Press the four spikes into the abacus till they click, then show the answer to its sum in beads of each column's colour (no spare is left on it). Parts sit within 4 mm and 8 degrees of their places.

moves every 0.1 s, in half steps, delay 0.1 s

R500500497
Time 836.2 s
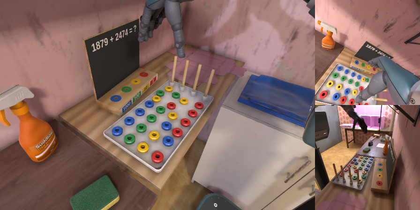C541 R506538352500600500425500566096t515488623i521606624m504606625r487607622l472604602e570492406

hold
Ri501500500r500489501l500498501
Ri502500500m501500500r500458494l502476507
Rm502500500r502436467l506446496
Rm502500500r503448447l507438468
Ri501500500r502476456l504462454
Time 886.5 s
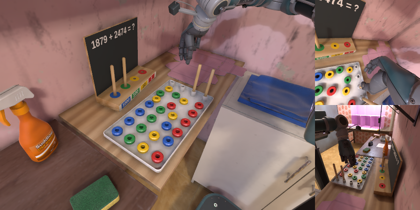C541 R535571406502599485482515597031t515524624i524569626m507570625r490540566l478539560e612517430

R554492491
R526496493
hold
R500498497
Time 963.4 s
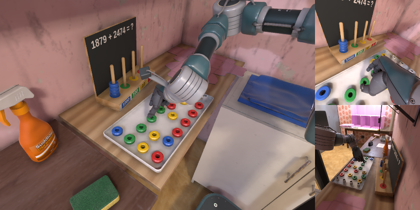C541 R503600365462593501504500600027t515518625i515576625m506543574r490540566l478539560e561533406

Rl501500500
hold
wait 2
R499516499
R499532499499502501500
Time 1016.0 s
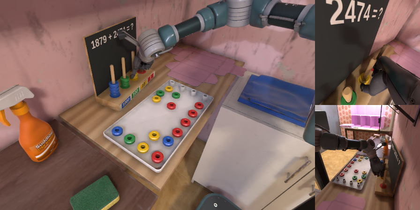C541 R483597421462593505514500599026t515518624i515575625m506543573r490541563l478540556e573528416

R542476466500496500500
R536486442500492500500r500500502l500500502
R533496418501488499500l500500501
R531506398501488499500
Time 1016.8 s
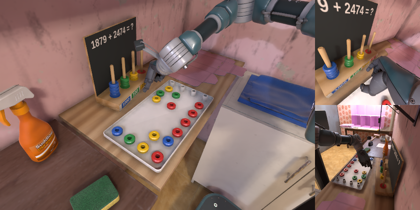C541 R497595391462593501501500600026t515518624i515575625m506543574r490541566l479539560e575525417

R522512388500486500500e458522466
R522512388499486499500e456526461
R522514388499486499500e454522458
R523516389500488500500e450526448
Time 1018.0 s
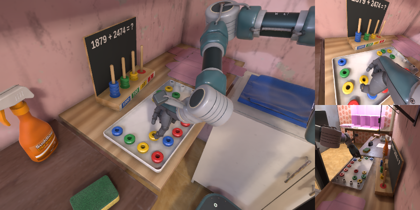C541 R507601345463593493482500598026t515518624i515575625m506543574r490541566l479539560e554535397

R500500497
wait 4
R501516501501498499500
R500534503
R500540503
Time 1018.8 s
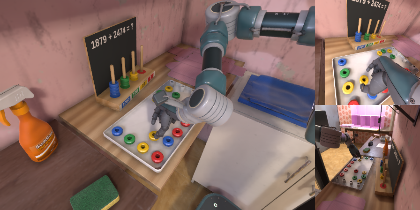C541 R507602345463593493482500598026t515518624i515575625m506543574r490541566l479539560e554535397

R501534499
R501520499
hold
R501500499
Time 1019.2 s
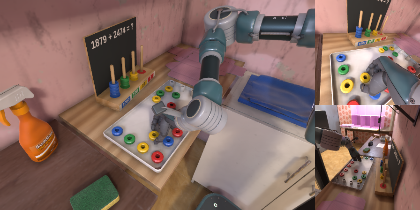C541 R507609345464593493481500598026t515518624i515575625m506543574r490541566l479539560e554539396

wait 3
Rt500506500i500495500
Rt500511500i500489500
Rt500504499i500496499r500500499
Rt500500499i500499500r500499500
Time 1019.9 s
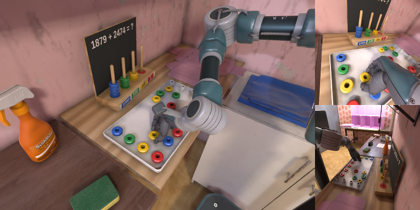C541 R507609345464593493481500598020t515522625i515571626m506543574r490541566l479539560e555539396

Rt500504499i500495499r500500499
Rt501509499i501491499m500500497r500500497l500500498
Rt501512498i501488497l501500497
Rm500500497r500500497
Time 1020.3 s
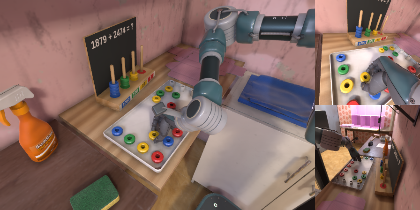C541 R507609345464593493481500598019t515523624i515570626m506543573r490540565l479539559e555539396

R500490497t500512497i501488497m500500497r500500497l501501497
R500470500m500500497
R498456510t500510498i501491498m500500497r500500497l500500498
R495452527500504500500t501506499i501494499m500500497r500500497l500500498
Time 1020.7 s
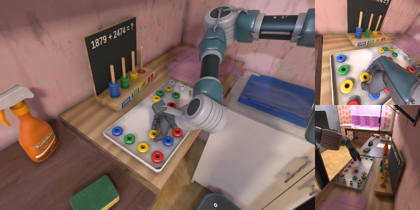C541 R507606345464593493481500598018t515524624i515569625m506543569r490540561l479540555e554537396

R489452550497506500500t501505499i501495499m500500497
R484452574497508500500m500501498r499501499l500501499
R482452590499510501500t500506499m500501500
R480452594500512500500
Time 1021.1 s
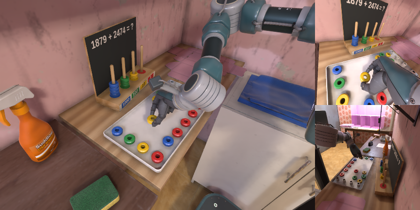C541 R505597355464593493485501599019t515523624i515570625m507544566r490540559l479540553e559530404

R480454594500512500500
R480454594500512500500
R480456594501512501500
R480456594501512501500
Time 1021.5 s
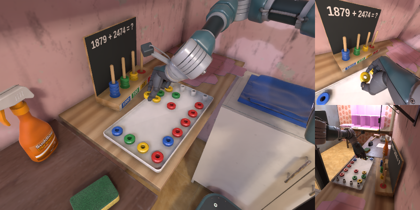C541 R501587375463593496493502600019t515523624i515570625m506544566r490541559l479540553e569522414

R480456594503514500500
R480456594501514499500
R479458593501514499500
R478458594501512501500
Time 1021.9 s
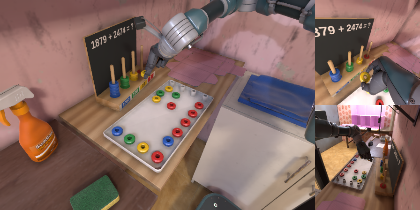C541 R496578395463593500502501600019t515523624i515570625m506544566r490541559l479540553e577516419

R476460592501512501500
R474462589501512501500
R476470574501510499500
R479478554501508499500
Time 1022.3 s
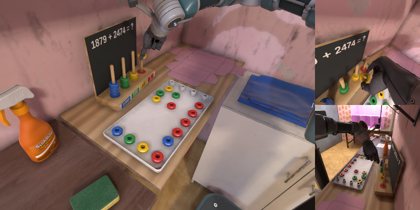C541 R491570415463593504511501599019t515523624i515570625m506544566r490541559l479540553e582512421

R487486531501504501500
R495494513
hold
hold
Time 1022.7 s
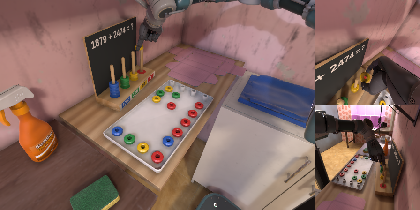C541 R488567423463593505514500599019t515523624i515570625m506544566r490541559l479540553e581512421

hold
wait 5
R499498496
hold
hold
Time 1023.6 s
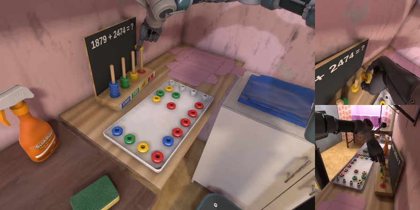C541 R488567423462593505514500599019t515523624i515570625m506544566r490541559l479540553e581512421

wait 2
R497500494
R493500495
R489500494
R489500494
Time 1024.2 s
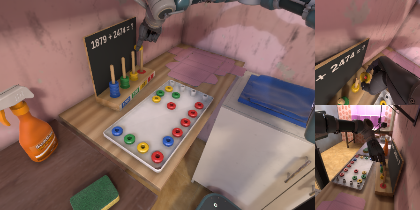C541 R487568423462593505514500599019t515523624i515570625m506544566r490541559l479540553e581512420

R490500493
R492500494
R492500494
R490500495
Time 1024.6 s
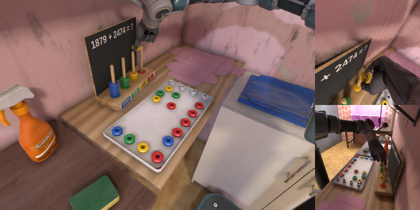C541 R485568422462593505514500599019t515523624i515570625m506544566r490541559l479540553e579512419

R489500494
R490500493
R490500493
R492500494
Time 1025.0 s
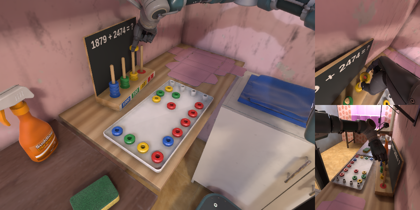C541 R483568421462593505514500599019t515523624i515570625m506544566r490541559l479540553e577512418

R494504497
R497508497
R500510497
R502510496
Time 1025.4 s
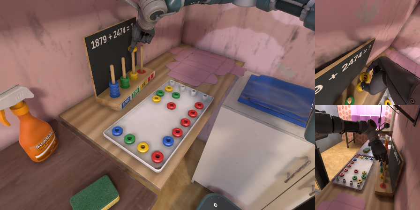C541 R482569421462593505514500599019t515523624i515570625m506544566r490541559l479540553e576513417

R500508497
R500508497
hold
hold
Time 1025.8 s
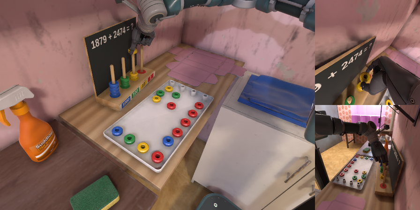C541 R482571421462593505514500599019t515523624i515570625m506544566r490541559l479540553e575514417

hold
R501518499
R501540499
R501564499
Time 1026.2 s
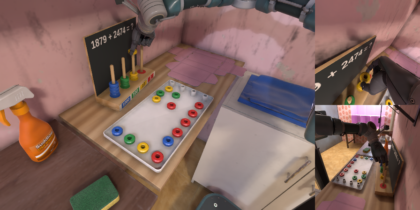C541 R482572421462592505514500599019t515523624i515570625m506544566r490541559l479540553e575515417

R500570497
R500570497
R500562497
R500548497
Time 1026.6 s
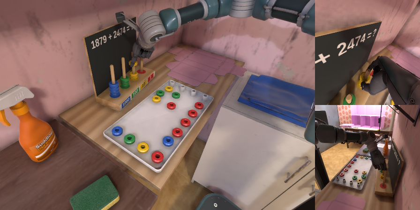C541 R482586421463593505514500599019t515523624i515570625m506544566r490541559l479540553e574522417

R500534497
R501518499
hold
hold
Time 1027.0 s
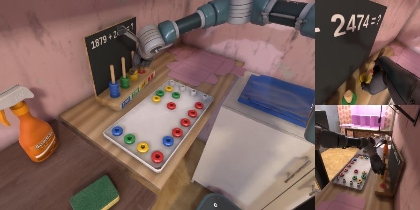C541 R482594421462593505514500599019t515523624i515570625m506544566r490541559l479540553e573526416

hold
R500498497
Rt500504500i501496500r500500501
Rt500501500i500499500r500500501
Rt500499500i500501500r500500499
Ri500501500r500500499
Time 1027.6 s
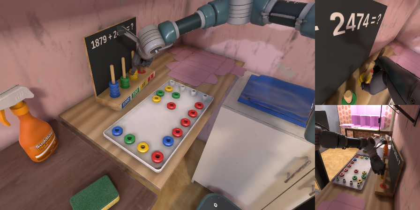C541 R482594421462593505514500599020t515522624i515570626m506544566r490541559l479540553e573526416

Rt500498500i500502500
Rt500498500i500503500
Rt500497500i500504500
Rm500499503r500500502l500500502
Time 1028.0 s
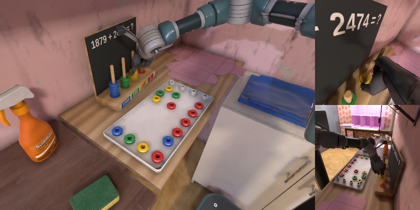C541 R482594421462593505514500599023t515520624i515573625m506544566r490541559l479540553e573526416

Rt500498500i500502500m500499505l500500503
Rm500500506
R504496496m500500505r500500502l500500503
R519486494
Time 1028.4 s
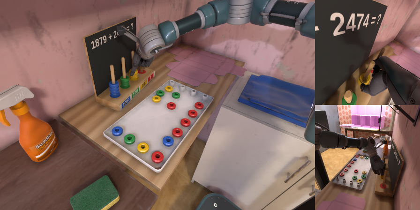C541 R482594421462593505514500599026t515518624i515576625m506544572r490541561l478540556e573526416

R534474490r500500502
R541474476500498500500r500500502l500500501
R536480459500494500500r500500502
R527494432500490497500r500500502
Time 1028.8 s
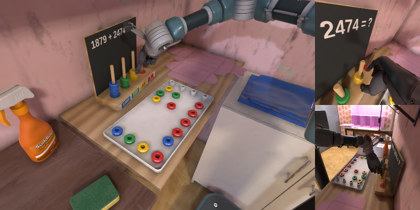C541 R488590418462592505513500599026t515518624i515576625m506543574r490541563l478540558e578523419

R519502409499486499500r500500502l501499501
R515510392500484500500
R510514387500484500500
R509516386500484500500l500500501
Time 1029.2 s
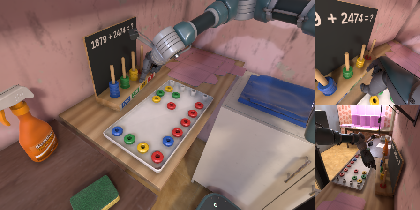C541 R493591400462593501504500600026t515518624i515576625m506543574r490541565l479539559e577523419

R509516386500484500500
R509516386500484500500
R508516387499482499500
R508518387499484499500
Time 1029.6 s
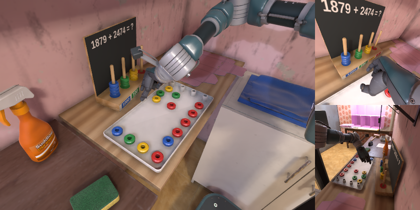C541 R494594377462593497492500600027t515518624i515576625m506543574r490541566l478539560e568526413

R508518387500484500500
R508516387500484500500
R509516389500484500500
R510516390500486500500e464558443
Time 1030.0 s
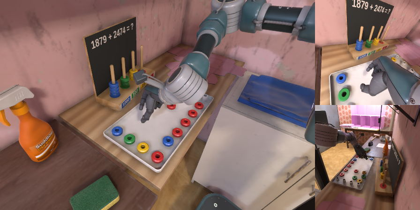C541 R496598354463593492481501598027t515518624i515576625m506543574r490541566l478539560e558530403

R511516397501486499500e478586447
R508512420500490500500e489580456
R507506445500494500500e494554467
R504504472e499532482
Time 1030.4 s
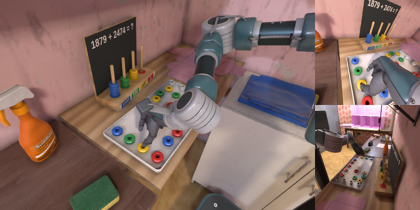C541 R498600335464593490473500596027t515518624i515576625m506543574r490541566l478539560e553543392

hold
hold
hold
hold
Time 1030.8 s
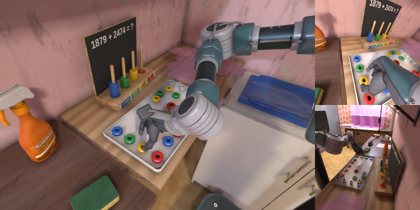C541 R498601333465593489472500596027t515518624i515576625m506543574r490541566l478539560e553547389

hold
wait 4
R501518501501498501500e508530503
R503534503e517552504
R504542502e521560499
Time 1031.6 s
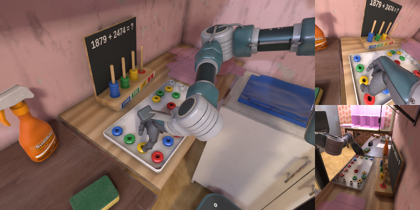C541 R498603333464593490471500596027t515518624i515576625m506543574r490541566l478539560e553549389

R501532499e521548497
R502522496e516532496
hold
hold
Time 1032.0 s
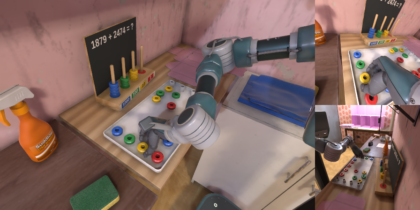C541 R499609333464593489471500596027t515518624i515576625m506543574r490541566l478539560e557559389

hold
Rt501506500i500494500
R501500499t501511500i500489500
Rt500504499i500496499l501500499
Rt500499500i500499500l501500500
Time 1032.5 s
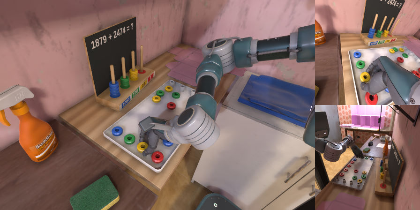C541 R498609333464593489471500596018t515524625i515570626m507543574r490541566l478539560e557559389

Rt500503499i501495499l500500499
Rt500508499i501490499m500500498r500500498l500500498
Rt501512498i501488497m500500497r500500497
Rm500500497l501500497
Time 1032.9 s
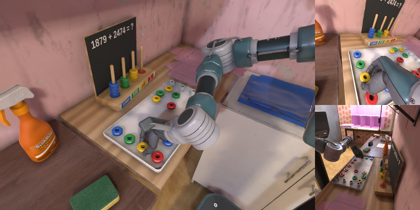C541 R499609333464593489471500596017t515523624i516568625m507544573r490541565l479539558e557559389

R500490500t501512497i501489497m500500497r500500497
R500472500m500500497r500500497l501501498
R500456511m500500497l500500498
R499454525499502501500m500500497r500500497l500500498
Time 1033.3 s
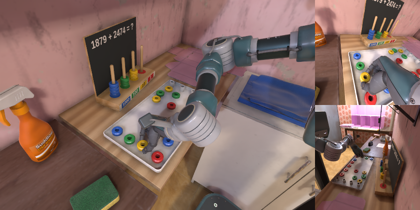C541 R498605334464593489471500596017t515524624i515568625m507544569r490541561l479540555e557558389

R495456551497506500500e512462543
R493458575497508500500t500512498m500500497r500501497l500501498e514428560
R490458590499508501500e516400564
R492458597499510501500e527402565
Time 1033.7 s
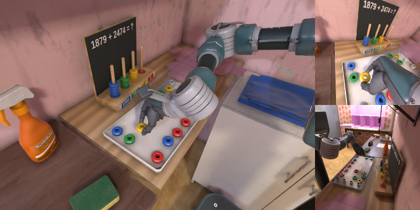C541 R497597346463592489475501597017t515524624i515568625m507544566r490541558l479540553e558549397

R492460597497510500500m500501498r499501498l500501498
R493462599497510500500
R493462599500512500500
R493462599500512500500
